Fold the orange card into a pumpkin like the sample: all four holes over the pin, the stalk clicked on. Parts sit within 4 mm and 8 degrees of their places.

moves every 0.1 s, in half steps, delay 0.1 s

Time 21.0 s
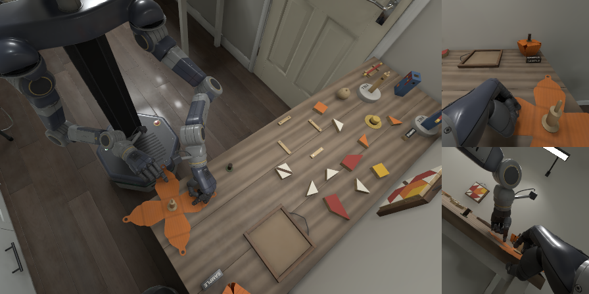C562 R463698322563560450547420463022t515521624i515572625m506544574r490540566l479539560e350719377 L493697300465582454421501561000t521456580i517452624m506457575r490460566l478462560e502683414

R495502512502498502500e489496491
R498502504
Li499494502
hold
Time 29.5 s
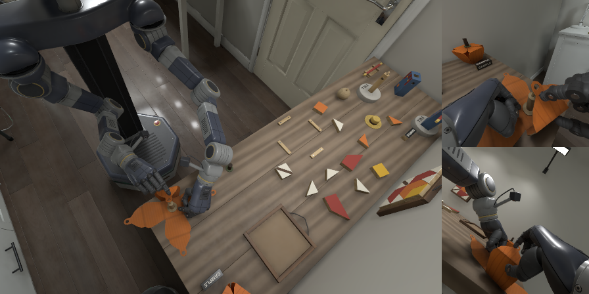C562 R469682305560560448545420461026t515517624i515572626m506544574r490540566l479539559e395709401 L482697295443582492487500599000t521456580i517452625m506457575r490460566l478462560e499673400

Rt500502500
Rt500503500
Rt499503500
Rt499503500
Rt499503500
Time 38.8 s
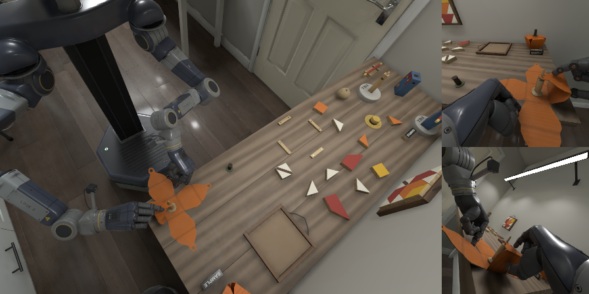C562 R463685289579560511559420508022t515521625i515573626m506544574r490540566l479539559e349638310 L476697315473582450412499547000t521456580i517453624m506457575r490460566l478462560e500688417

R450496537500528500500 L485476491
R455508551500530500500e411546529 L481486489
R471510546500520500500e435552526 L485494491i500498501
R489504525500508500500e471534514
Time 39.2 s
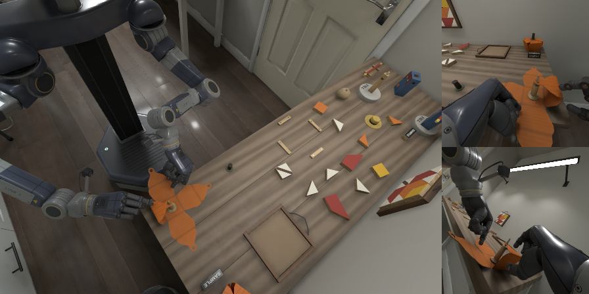C562 R453684295580560495560420496022t515521625i515573626m506544574r490540566l479539559e330642315 L474693313473582450412499547000t521456580i518455624m506457575r490460566l478462560e499685413

Re494508502
hold
R500500502
R491512521500506500500 L496500502
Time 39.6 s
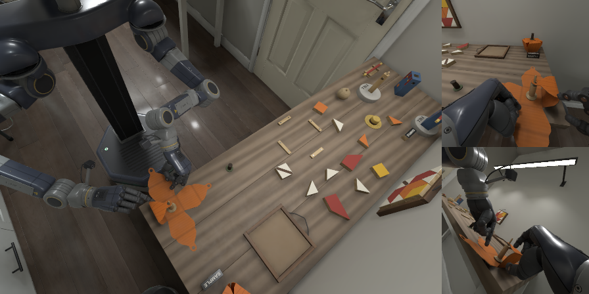C562 R452685298580560493560420494022t515521625i515573626m506544574r490540566l479539559e326646317 L473693312473582450412499547000t521456580i518453624m506457575r490460566l478462560e499685412

R475536553500516500500 L490506499498496500500
R474544570500520500500e444654573 L486510497
R491536559498518500500e473664588 L490510499498498498500
R507532546498516500500 L498510500
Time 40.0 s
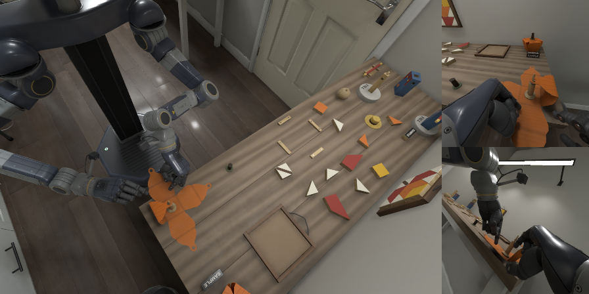C562 R448691307579560485559420488022t515521625i515573626m506544574r490540566l479539559e318667326 L471694312473582449411500546000t521456580i518453624m506457575r490460566l478462560e498686411

R512530539500514500500 L500512502
R520520537500514500500 L500512502
R526510535500516500500e573622626 L498510502e502500502
R530502534500516500500e585596619 L500510502
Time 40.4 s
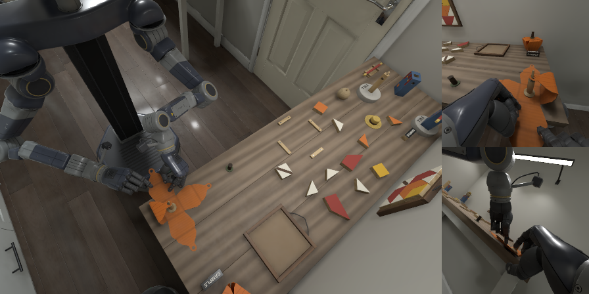C562 R451698315576560476557420482022t515521625i515573626m506544574r490540566l479539559e322700351 L471697311474582448411501545000t521456580i518453624m506457575r490460566l478462560e497687412

R530490528500514500500e582564596 L500508502i499499500
R527472522500512500500e576540568
R519462511500508500500e566526542
R512460497e553516515
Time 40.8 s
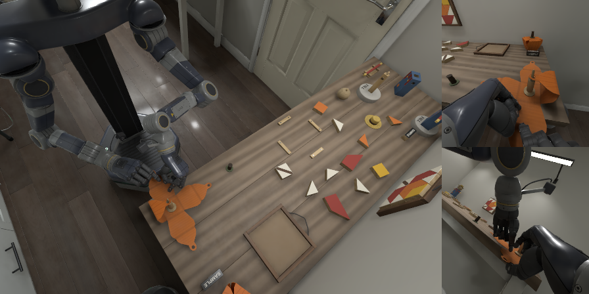C562 R457695320573560467555420476022t515521625i515573626m506544574r490540566l479539559e340716372 L471698311474581448411501545000t521456580i518454624m506457575r490460566l478462560e498687412

R509466487500500500500e537506488
R513470481e524498463 Li499497501
R517478473t500502499
R520484467 Li499496501
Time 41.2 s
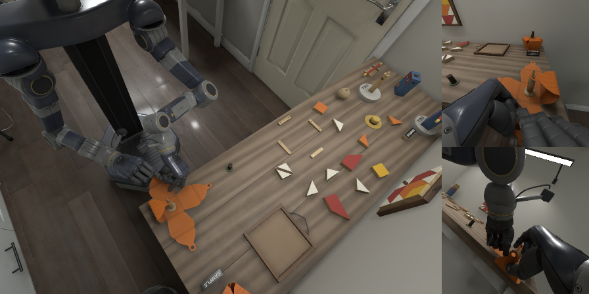C562 R460688318572560467555420475023t515520625i515573626m506544574r490540566l479539559e349718371 L471698311474581448411501545000t521456580i518455624m506457575r490460566l478462560e498687412

R522496465t500502499 Li499496501
R522510469
R515514477t500501500
R505506490 Li499495502
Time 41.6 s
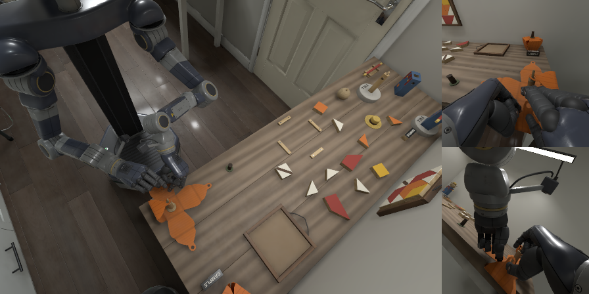C562 R464688310572560467555420475021t515522624i515573626m506544574r490540566l479539559e350715359 L471698311474581448411501545000t521456580i518455624m506457575r490460566l478462560e498687412

R491494511
R472482536t500499501 Li499494502
R461478548
R461486546
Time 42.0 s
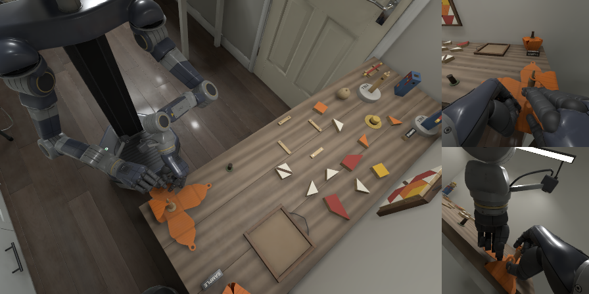C562 R463687312573560466554420475021t515522624i515573626m506544574r490540566l479539559e349716362 L471697311474581448411501545000t521456580i517454624m506457575r490460566l478462560e498687412

R464494542 Li499494502
R478496527
R491496511
L500506500i498494502
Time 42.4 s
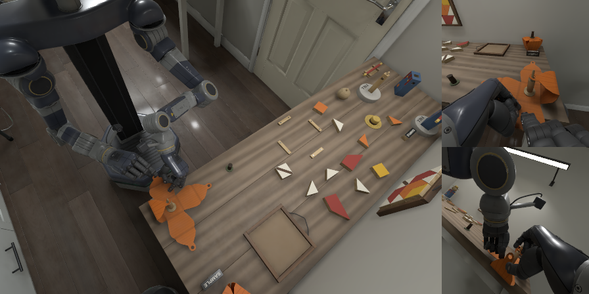C562 R455684321573559466554420475022t515521625i515573626m506544574r490540566l479539559e350719378 L471697312474581448411501545000t521456580i517452624m506457575r490460566l478462560e498687412

hold
hold
R494498508500502500500e490498499 L502488502502502500500
R487496519e480496505 L506468502
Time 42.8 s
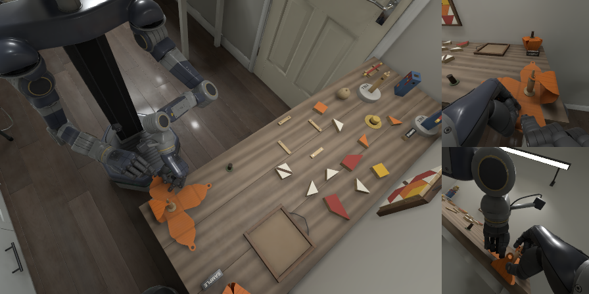C562 R455684321573560466554420475022t515521625i515573626m506544574r490540566l479539559e350719378 L471697312474581448411501546000t521456580i517453624m506457575r490460566l478462560e498687412

R485500519500502500500e474494503 L536468492500502500500i500499500
R487508517 L569486482i500503499
R495518512 L580506467
R498522506 L568518456
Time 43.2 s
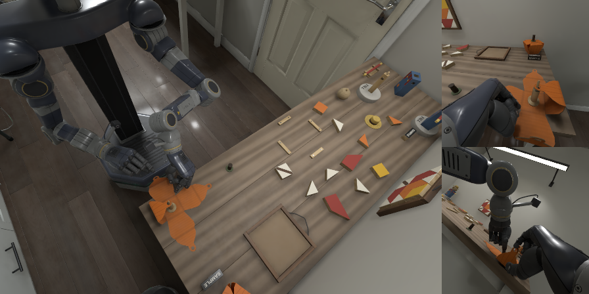C562 R453685324572560465554420474022t515521625i515573626m506544574r490540566l479539559e344718378 L479693309474582449412500547000t521456580i517452625m506457575r490460566l478462560e500684413

R502524498e477492483 L540522468i500499500e502494494
R505524490e487494481 L513520489
R513518479 L500512500
R518514471 L498506502i500498501
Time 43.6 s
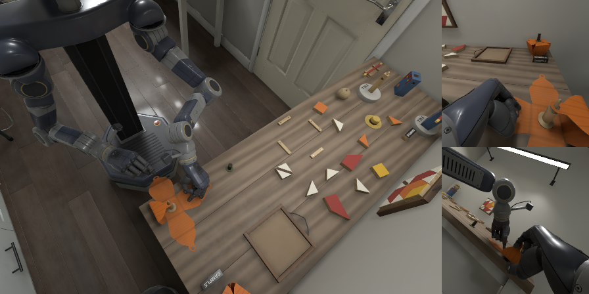C562 R453690323572560465554420474022t515521625i515573626m506544574r490540566l479539559e339716375 L489697303473582449412500547000t521456580i518454624m506457575r490460566l478462560e501683412

R524512465
R528508456
R524494461 Li499497501
R520476467
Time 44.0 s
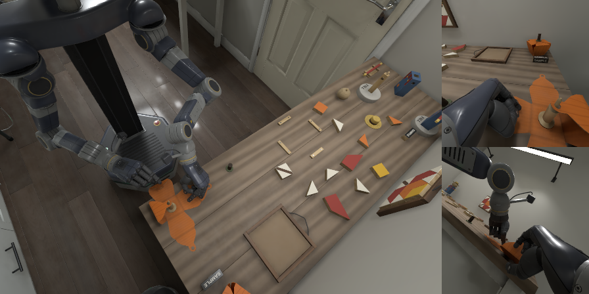C562 R459693315572560466554420474022t515521625i515573626m506544574r490540566l479539559e344716369 L489698303473582449412501547000t521456580i518454624m506457575r490460566l478462560e501683413

R515464475500502500500 Li499496501
R513462479500504500500
R511466481500506498500 Li499496501
R511472483500506498500
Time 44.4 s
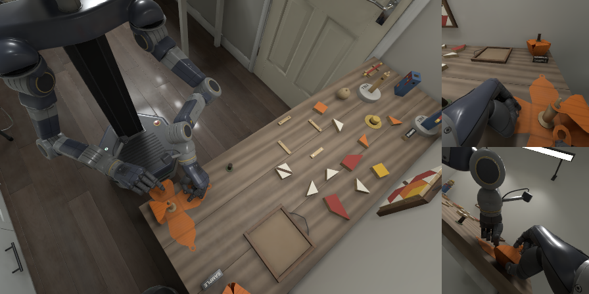C562 R462687309571560465554420473022t515521625i515573626m506544574r490540566l479539559e349715359 L489698303473582449412501547000t521456580i518454624m506457575r490460566l478462560e501684413

R511480483
R511486483 Li499495502
R507490486
R506494492t499500499 Li499494502
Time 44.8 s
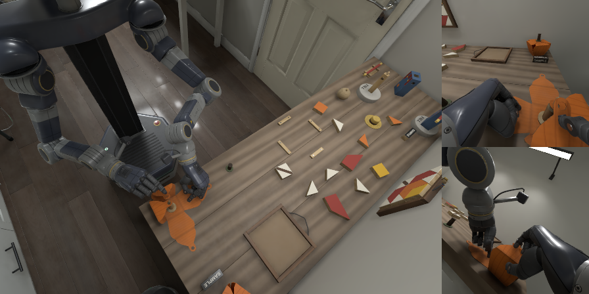C562 R465682305571560463553420472022t515521625i515573626m506544574r490540566l479539559e353713354 L489698303473582449412501547000t521456580i518454624m506457575r490460566l478462560e501684413

R502498496
hold
R500500500 Li499494502
hold
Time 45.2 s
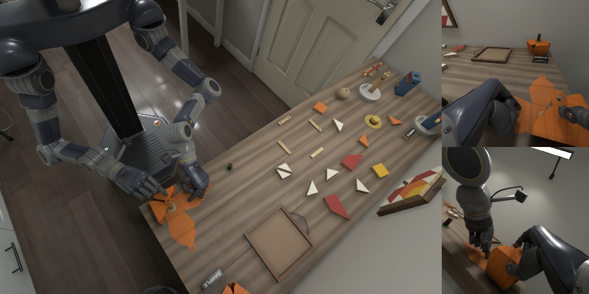C562 R466681303571560463553420472023t515521624i515573626m506544574r490540566l479539559e353712352 L489697303473582449412501547000t521456580i517453624m506457575r490460566l478462560e501683413

Rt500500501
Li498494502
R500506500
R502512500
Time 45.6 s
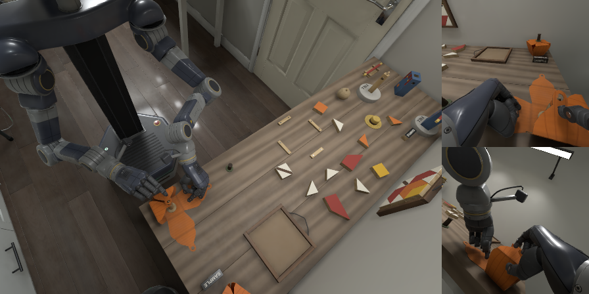C562 R466681303571560463553420472023t514520625i515573626m506544574r490540566l479539559e353712352 L489697303473582449412501547000t521456580i517453624m506457575r490460566l478462560e501683413

R502514500 Li498493502
R500516500 L500502500
R498518500 L502492500
R498516502 L506484494
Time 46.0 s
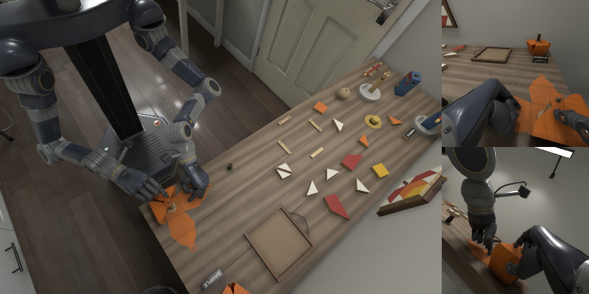C562 R466685303571560463553420472023t515521625i515573626m506544574r490540566l479539559e353713353 L489697303473582449412501547000t521456580i517450625m506457575r490460566l478462560e501683413

R498508504 L518486469i499500500
R496500506 L531496448i501505499
L524508463
R498498502 L508514492i501504499
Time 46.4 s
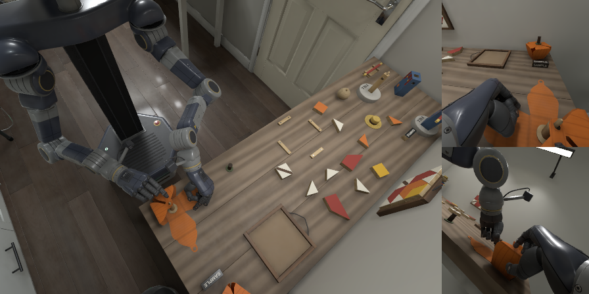C562 R466687303571560463553420472023t515521625i515573626m506544574r490540566l479539559e352714355 L494696295473582449412500547000t521456580i517449625m506457575r490460566l478462560e500680408

R496496498498494500500 L495510516e505506512
R494496492498490500500 L492502529
R491498488500486500500 L494500530
R491500486500482500500 L494500530
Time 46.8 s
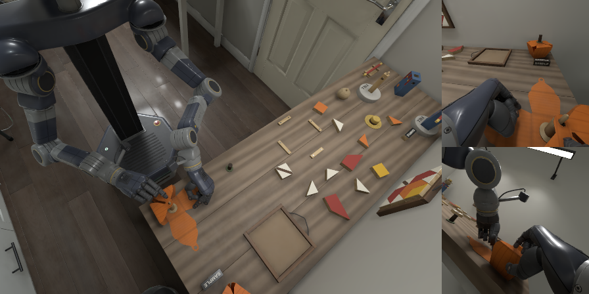C562 R465686302573560466554420475023t515521625i515573626m506544574r490540566l479539559e349712351 L493698298473582449412501547000t521456580i517452625m506457575r490460566l478462560e501681410

R489500481500480500500 L492500531
R491500480500480500500 L490500533
R497500486500480500500 L488500531
R497500486502484500500 L487500525
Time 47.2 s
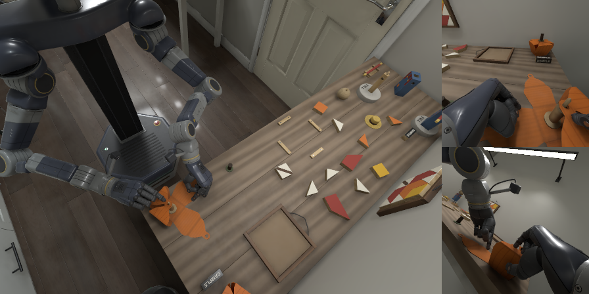C562 R464687299577559477557420484023t515521625i515573626m506544574r490540566l479539559e336694333 L491698305474582449412501547000t521456580i518452625m506457575r490460566l478462560e501684415

R497500484502488502500e496334422 L487500521i499501500
R497498484500486502500e523344441 L485500521
R501496482498480500500i500499499e538362458 L477500525
R503496482500474498500 L470500528
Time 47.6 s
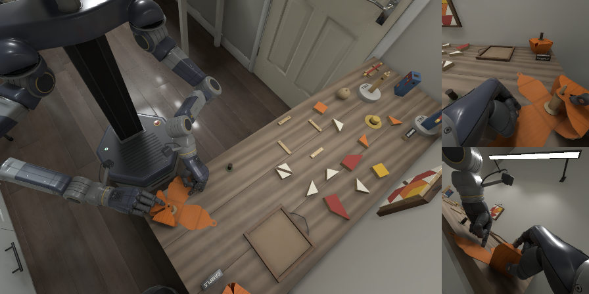C562 R463687295579560486559420490023t515521625i515573626m506544574r490540566l479539559e333658315 L488698310474582449412501547000t521456580i517453624m506457575r490460566l478462560e501686417

R503498484500472500500 L465502524500502500500i500501500e498506506
R503498486500474500500 L465502518
R505498488500478500500 L469502514i500501500
R505498490500482500500i500500501 L470500508
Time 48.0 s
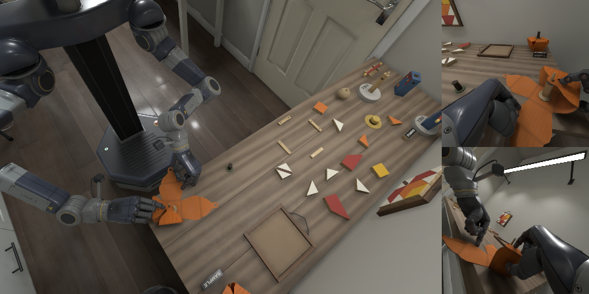C562 R464687291580560502560420502022t515521625i515572625m506544574r490540566l479539559e344640310 L481698314473582449412501547000t521456580i517453624m506457575r490460566l478462560e501688419

R504498492500486500500 L472500504
R502498492500488500500 L478500503i499499500
R498498494
R492496496 Li499500500
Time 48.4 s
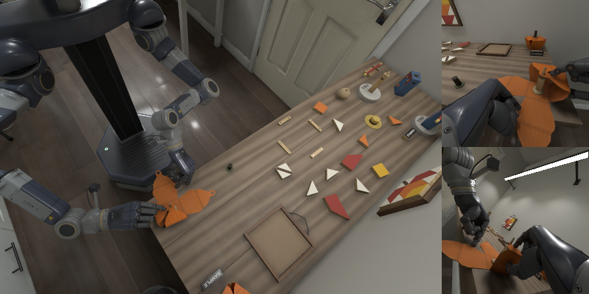C562 R465687289579560511559420508023t515521625i515573626m506544574r490540566l479539559e351637309 L476698315473582449412501547000t521456580i517453624m506457575r490460566l478462560e499689418

R488488499 L502496502i500501500
R484482503500502500500 L502490504i500502500
R469482514500514500500 L498482498i499500500
R454488529500526500500e421496518 L490480493i500499500
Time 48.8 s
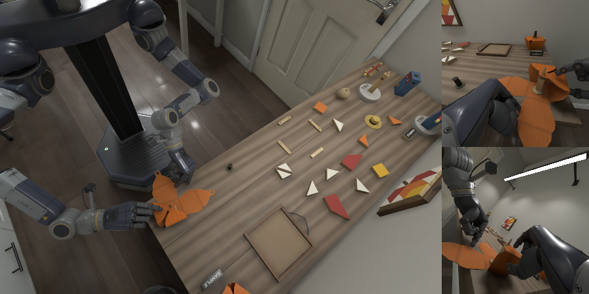C562 R461684289579560509560420507023t515521625i515573626m506544574r490540566l479539559e349636310 L476697315473582449412500547000t521456580i517454624m506457575r490460566l478462560e499689418

R450502543500530500500e407522525 L485486491
R461512552500526500500e415552527 L490494493
R480508535500514500500 Li500501500e502492494
hold
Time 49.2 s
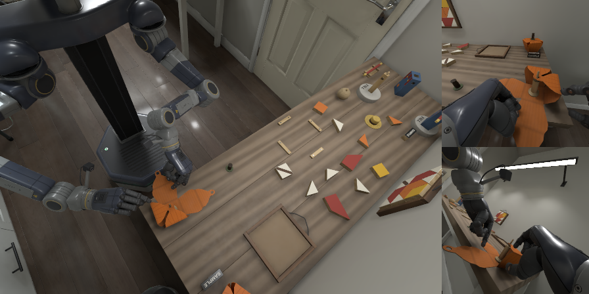C562 R452685298580560493560420494023t515521625i515573626m506544574r490540566l479539559e330640315 L474694313473582449412501547000t521456580i517453624m506457575r490460566l478462560e499688414

R502500504 Li500501500
Li500499500
R498500506500502500500
R497512522500512500500 L500500496500506500500
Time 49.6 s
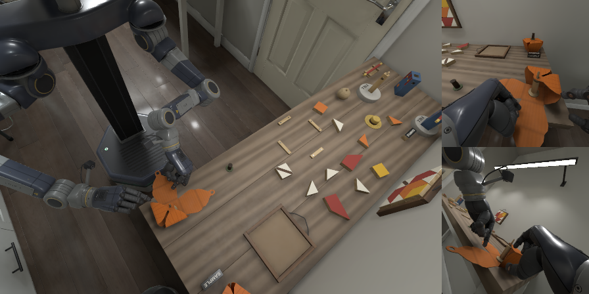C562 R452685298580560493560420494023t515521625i515573626m506544574r490540566l479539559e328642316 L474694313473582449412501547000t521456580i518454624m506457575r490460566l478462560e499686414

R494522538500522500500 L501502490500510500500i500498501
R494520536500522500500 L501500490500508500500i500498501
R495512526498514500500e479626555 L500500494500506500500
R500510528498508500500 L500500496498506500500
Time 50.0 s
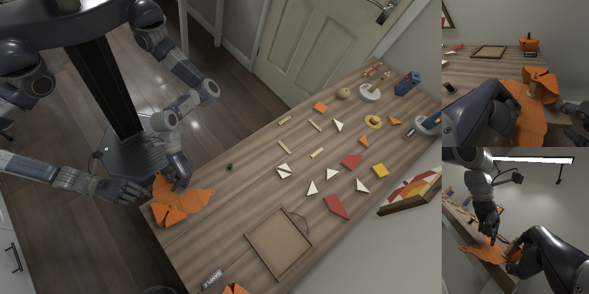C562 R451689304578560482558420485023t515521625i515573626m506544574r490540566l479539559e320665324 L474695311470582451415500552000t521456580i518453624m506457575r490460566l478462560e500686414

R502510528500508500500 L502500498
R499510522500512500500 L502500498500504500500
R501518526498514500500e555640629 L498504498
R510532537500516500500e561604623 L498508500
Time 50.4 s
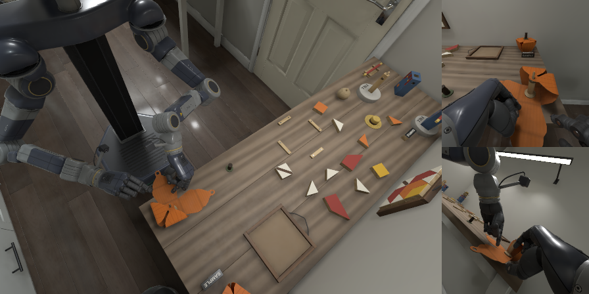C562 R451692308576560475557420481023t515521625i515573626m506544574r490540566l479539559e323696344 L474695310469582452417500555000t521456580i518452624m506457575r490460566l478462560e500686414

R518536543500518500500e563578619 L498510500
R531524544500520500500e581564622 L498510500
R540512542500522502500e595548615 L498510502
R542490534500520502500e589528585 L500506502
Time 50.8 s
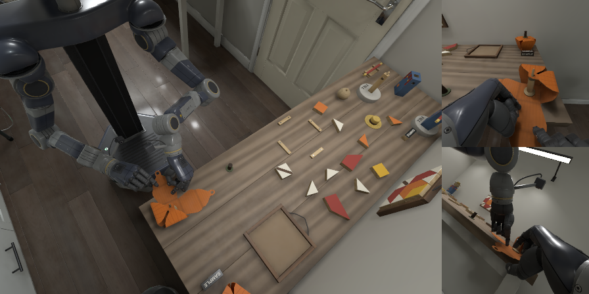C562 R456698317572560465554420473023t515521625i515573626m506544574r490540566l479539559e338715371 L474697309469582452417501555000t521456580i518453624m506457575r490460566l478462560e499687415

R533468520500514500500 Li499499500
R520462507500508500500
R510462495t501501499
R507466488e589498553
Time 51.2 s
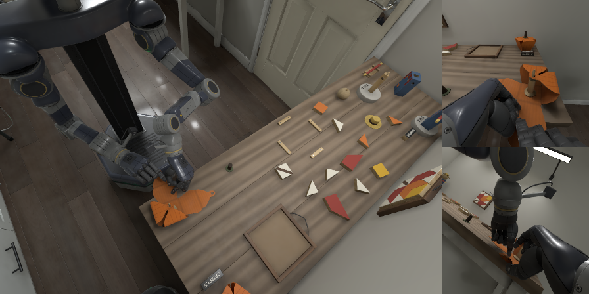C562 R462692319568560458551420468024t514519625i515572626m506544574r490540566l479539559e355719386 L474698309468581451417501555000t521456580i518454624m506457575r490460566l478462560e499687415

R509470479t501503499e599490551
R513478473e594482535 Li499497501
R516486465t500503500e589478521
R516498463t499503500e585472519 Li499496501
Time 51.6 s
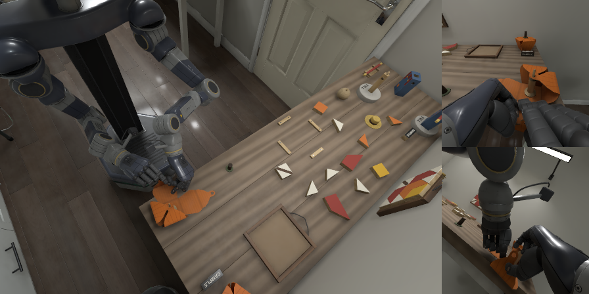C562 R465687314568560459551420468023t516520624i515572626m506544574r490540566l479539559e375717395 L474698309468581451417501555000t521456580i517454624m506457575r490460566l478462560e499687415

R516512463t499503500e588464525 Li499496501
R513514475e569466524 L498506502
R506508492e535482514
R491494513
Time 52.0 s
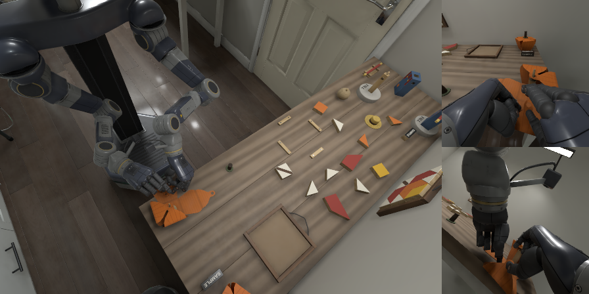C562 R468688308568560459551420468020t515523624i515572626m506544574r490540566l479539559e393710400 L474698309468581451417501555000t521456580i518454624m506457575r490460566l478462560e499687415

R474480538t499499500 Li499495502
R463478556
R459486560t500498500 Li499494502
R466492544e443512521
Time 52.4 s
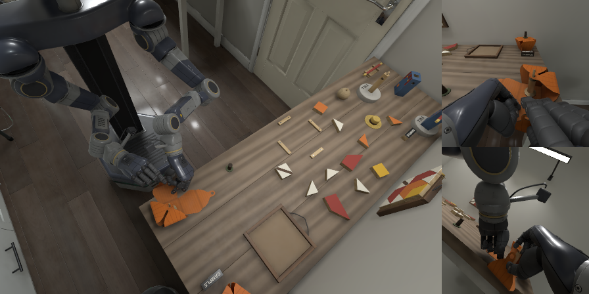C562 R462685317568560458551420468021t514522624i515572626m506544574r490540566l479539559e389711405 L474697310468581451417501555000t521456580i517453624m506457575r490460566l478462560e499687415

R483496519e468508506 Li499496501
R496500504 Li499496501
hold
Li499497501
